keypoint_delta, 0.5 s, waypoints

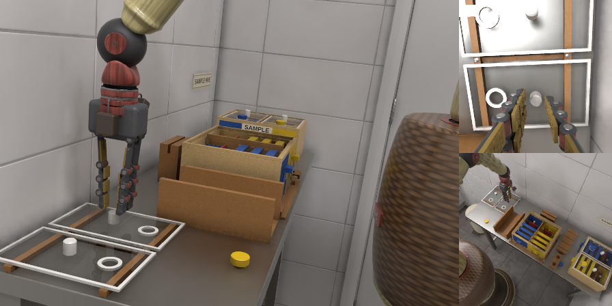R -180 294 766, 0 100 0, -97 0 26, 28. Base. Camera 349, 3 24 97, 99 -11 0

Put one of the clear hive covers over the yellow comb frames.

R500523500499501501499501501 B501500500
